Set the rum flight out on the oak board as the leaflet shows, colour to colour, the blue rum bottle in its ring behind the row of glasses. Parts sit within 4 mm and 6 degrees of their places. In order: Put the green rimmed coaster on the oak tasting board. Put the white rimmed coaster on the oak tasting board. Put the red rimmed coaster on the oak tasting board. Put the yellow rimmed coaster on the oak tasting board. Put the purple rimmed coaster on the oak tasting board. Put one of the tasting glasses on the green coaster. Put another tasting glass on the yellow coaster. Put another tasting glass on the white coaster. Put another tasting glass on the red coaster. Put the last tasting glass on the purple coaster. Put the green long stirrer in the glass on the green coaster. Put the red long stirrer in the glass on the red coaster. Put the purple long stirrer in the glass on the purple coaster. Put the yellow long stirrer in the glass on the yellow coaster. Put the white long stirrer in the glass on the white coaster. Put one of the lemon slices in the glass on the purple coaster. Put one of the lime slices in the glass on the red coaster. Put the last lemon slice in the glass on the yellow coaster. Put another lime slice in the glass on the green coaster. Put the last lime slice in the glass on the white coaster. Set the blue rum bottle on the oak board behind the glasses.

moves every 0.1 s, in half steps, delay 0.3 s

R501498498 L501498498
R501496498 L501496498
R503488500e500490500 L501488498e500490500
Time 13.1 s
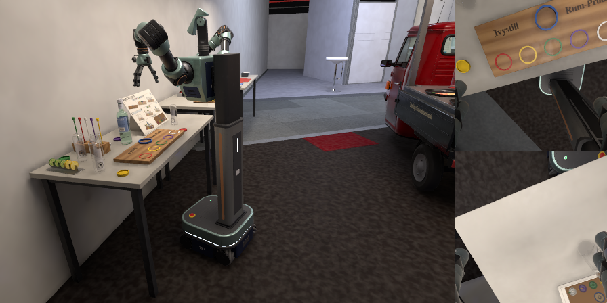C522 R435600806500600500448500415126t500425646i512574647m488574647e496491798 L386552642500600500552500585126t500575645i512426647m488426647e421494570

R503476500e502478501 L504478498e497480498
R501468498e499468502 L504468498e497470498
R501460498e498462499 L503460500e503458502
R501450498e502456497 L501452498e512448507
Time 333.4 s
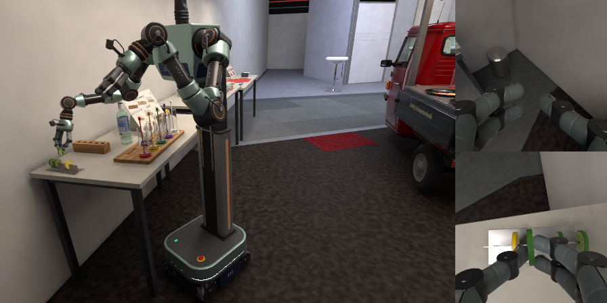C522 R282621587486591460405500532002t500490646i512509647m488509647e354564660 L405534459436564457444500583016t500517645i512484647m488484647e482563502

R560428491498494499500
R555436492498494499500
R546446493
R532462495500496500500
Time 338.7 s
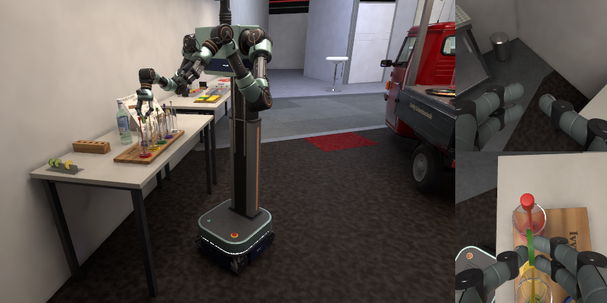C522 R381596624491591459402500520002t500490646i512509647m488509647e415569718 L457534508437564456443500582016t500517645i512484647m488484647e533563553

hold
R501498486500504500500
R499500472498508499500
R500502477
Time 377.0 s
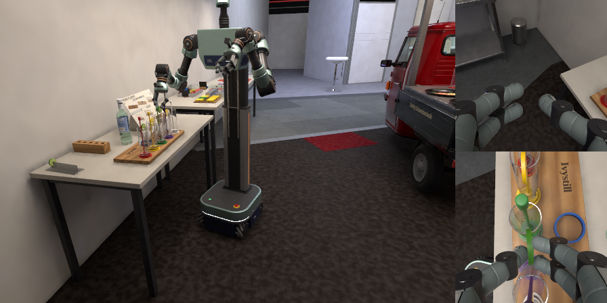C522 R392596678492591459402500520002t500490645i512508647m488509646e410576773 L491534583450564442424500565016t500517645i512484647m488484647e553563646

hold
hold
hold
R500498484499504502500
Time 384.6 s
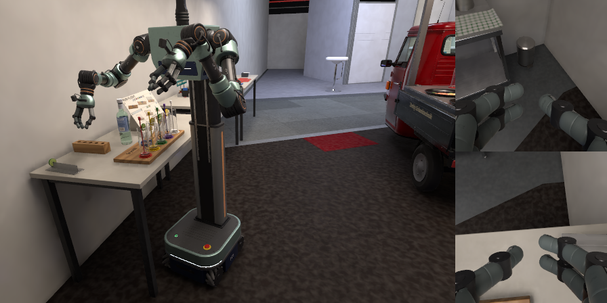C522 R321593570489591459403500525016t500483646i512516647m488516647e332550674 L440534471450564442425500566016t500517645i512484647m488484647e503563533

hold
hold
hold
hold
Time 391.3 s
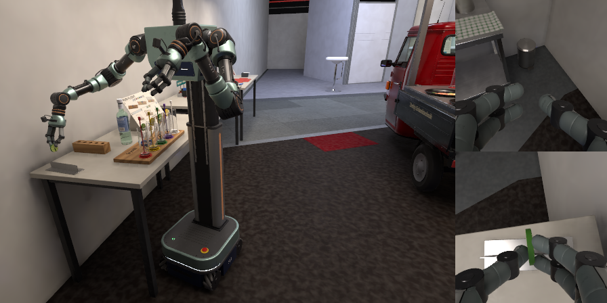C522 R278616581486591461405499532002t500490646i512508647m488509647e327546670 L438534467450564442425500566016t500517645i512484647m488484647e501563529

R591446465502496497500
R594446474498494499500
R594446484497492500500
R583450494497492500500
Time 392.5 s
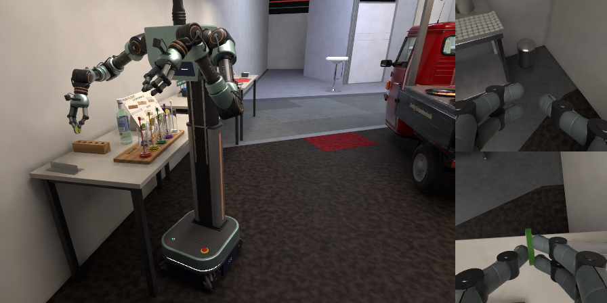C522 R318591568490591459403500524002t500490646i512508647m488509647e324539672 L438534467450564442425500566016t500517645i512484647m488484647e501563529

B494499500
B488499500
B482498500
B476497500
B470496500
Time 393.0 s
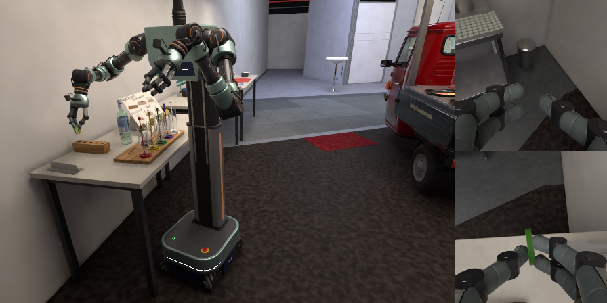C522 R318591569490591459403500524002t500490646i512508647m488509647e325539675 L439534468450564442425500566016t500517645i512484647m488484647e502563531

B464496500
B458495500
B454494500
B449494500
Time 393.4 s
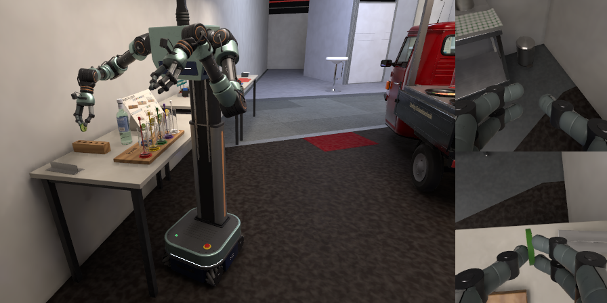C522 R323591580490591459403500524002t500490646i512508647m488509647e330538687 L443534479450564442425500566016t500517645i512484647m488484647e506563543

B444494500
B441493500
B437492499
B436492499
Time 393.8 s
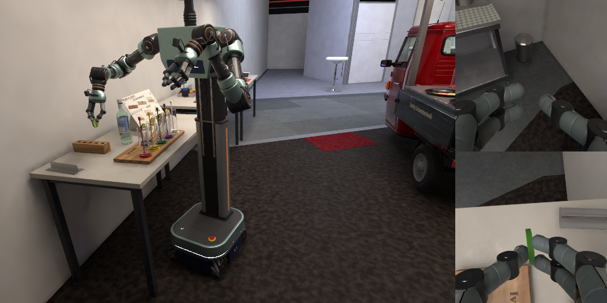C522 R330591600490591459403500524002t500490646i512508647m488509647e338539707 L450534498450564442425500566016t500517645i512484647m488484647e514563563

R500498503 B432492500
B430492500
B428492500
B427492500
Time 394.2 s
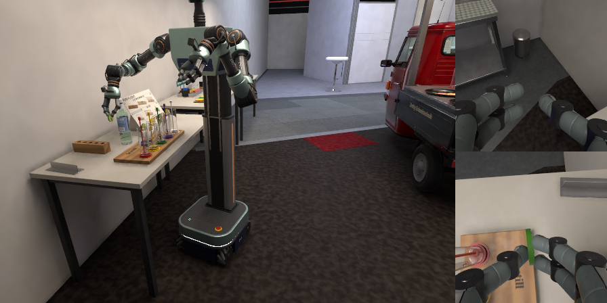C522 R340591626490591459403500524002t500490646i512508647m488509647e348539734 L460534525450564442425500566016t500517645i512484647m488484647e524563590

B427491500
B428491500
B427491500
B428492499
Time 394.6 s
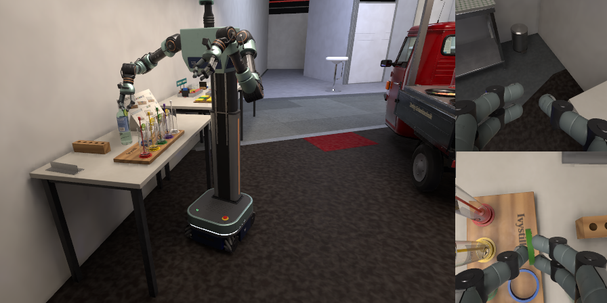C522 R352591656490591459403500524002t500490646i512508647m488509647e359539763 L472534554450564442425500566016t500517645i512484647m488484647e535563619

Rt500506498i500493497m500494498 B432492499
B432492500
B437492500
B440493500
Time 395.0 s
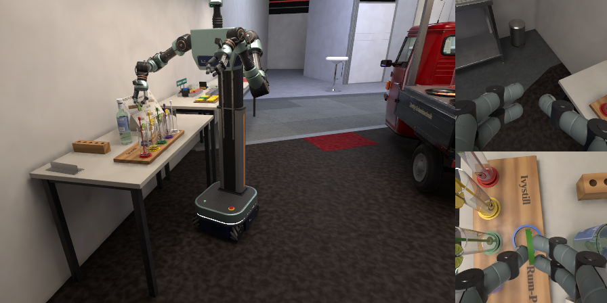C522 R363591686490591459403500524002t500490646i512508647m488509647e371539793 L483534584450564442425500566016t500517645i512484647m488484647e546563649

B443493500
B447494500
B452494500
B457495500
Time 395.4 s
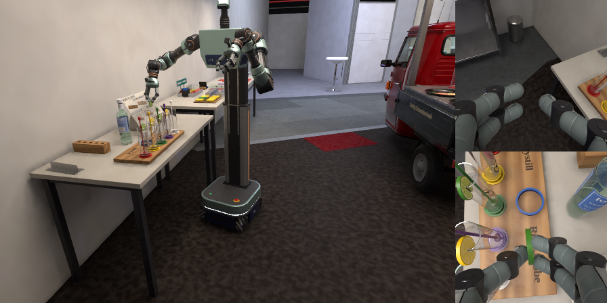C522 R373591712490591459403500524002t500490646i512508647m488509647e381540818 L493534610450564442425500566016t500517645i512484647m488484647e556563674

B463496500
B466496500
B473497500
B479498500
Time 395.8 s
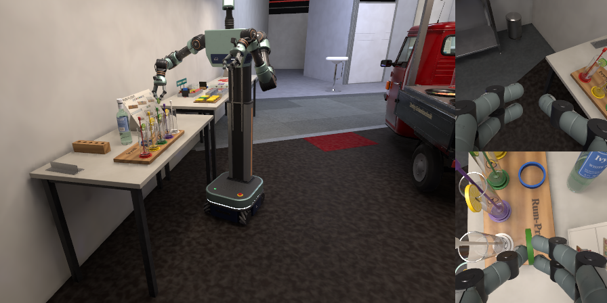C522 R380591731490591459403500524002t500490646i512508647m488509647e388539836 L500534629450564442425500566016t500517645i512484647m488484647e563563692

B485498500
B491499500
hold
hold
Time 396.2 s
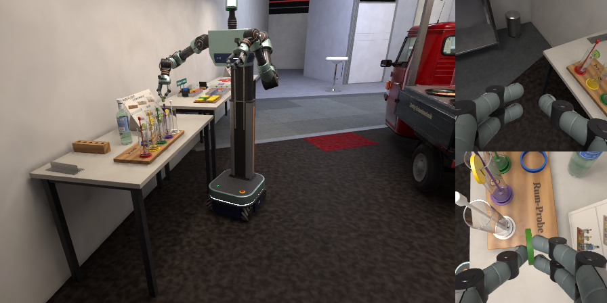C522 R384591741490591459403500524002t500490646i512508647m488509647e391540845 L504534639450564442425500566016t500517645i512484647m488484647e567563701

R514498495
R528498497500498500500
R544498496
R555498492500498500500
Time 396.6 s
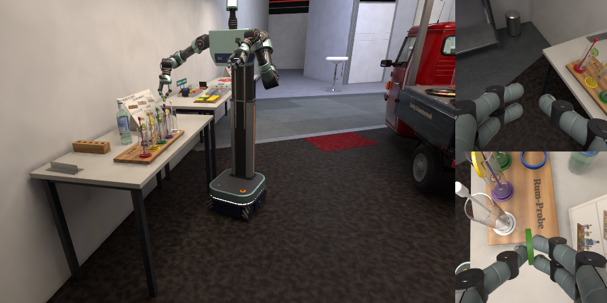C522 R385591742490591459403500524002t500490646i512508647m488509647e392541845 L505534640450564442425500566016t500517645i512484647m488484647e567563702

R558502482500496500500
R555510472
R543516465502498501500
R532518462502498501500
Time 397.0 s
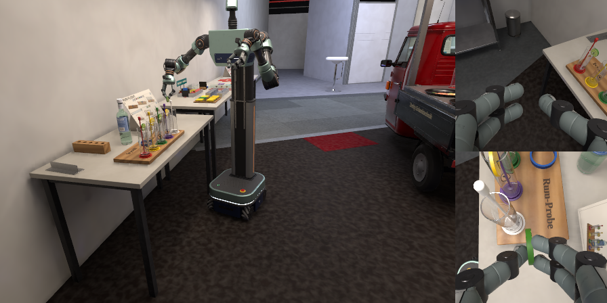C522 R394591740491591459403500522002t500490646i512508647m488509647e404559840 L505534640450564442425500566016t500517645i512484647m488484647e567563702

R520516468500498500500
R509512479
R502506491
hold
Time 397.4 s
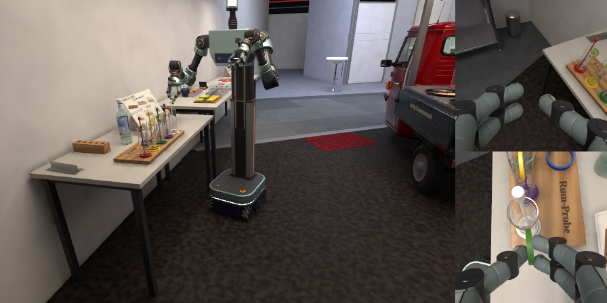C522 R403595732492591459402500520002t500490646i512508647m488509647e424577825 L505534640450564442425500566016t500517645i512484647m488484647e567563702

hold
hold
R496500489499506502500
R492502478497510500500
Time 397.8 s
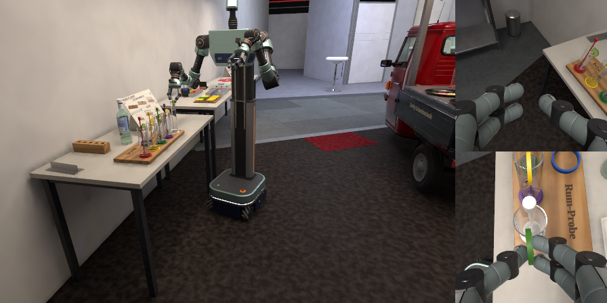C522 R403596730492591459402500520002t500490646i512508647m488509647e427578823 L505534640450564442425500566016t500517645i512484647m488484647e567563702

R495502483
R498504496499504502500
R500508503
R502510504500500500500t500508497i500495498m500495498
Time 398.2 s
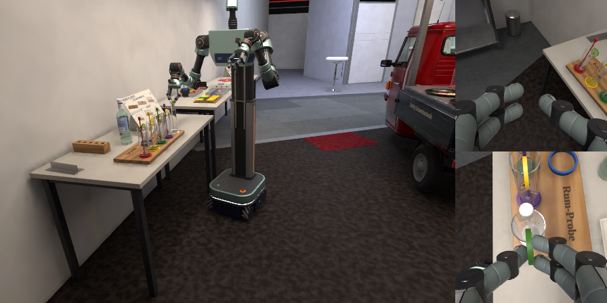C522 R402597727490590458403500524002t500490646i512508647m488509647e429580819 L505534640450564442425500566016t500517645i512484647m488484647e567563702

R500514503
R500516503
R502516501
R502516501
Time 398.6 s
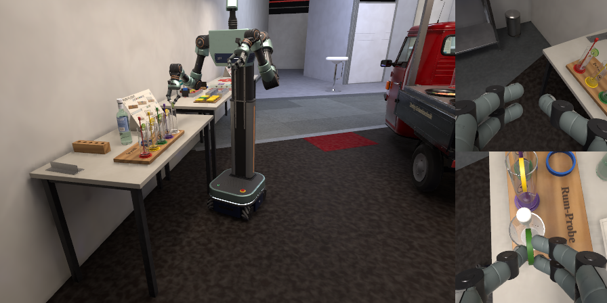C522 R402599727489590458403500525002t500490646i512508647m488509647e431580819 L505534640450564442425500566016t500517645i512484647m488484647e567563702

R500516503
R500512503
R500508503
R500504503
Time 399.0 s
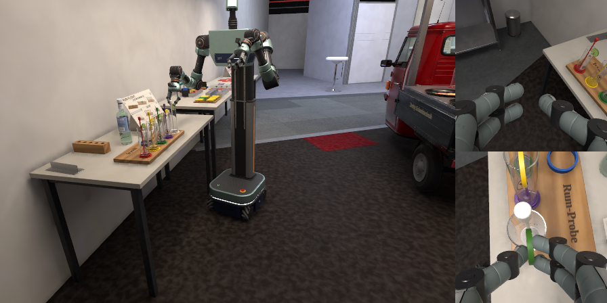C522 R402603726489590458403500525002t500490646i512508647m488509647e433581821 L505534640450564442425500566016t500517645i512484647m488484647e567563702

hold
hold
R502498501
Rt500505497i500496498m500496498
